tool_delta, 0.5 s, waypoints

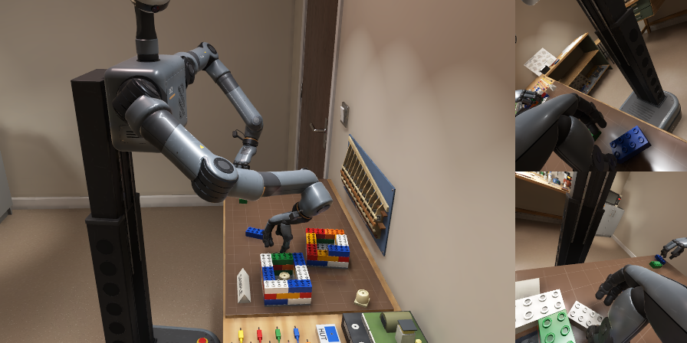R 69 757 1155, -15 98 -15, -68 1 73, 42, tips 16 18 123, 26 76 125, 6 76 124, -13 40 67. L -57 754 1664, 1 100 0, 37 0 93, 42, tips 17 -17 124, 26 -76 124, 6 -76 125, -13 -41 67. Base. Camera 825, 1 40 92, 100 -2 0

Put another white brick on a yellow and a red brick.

R500500500500500500499t500500500i500500500m500500501r500500500 L527509505500501512500t500500500i500500501m500500500r500500500 B500500500
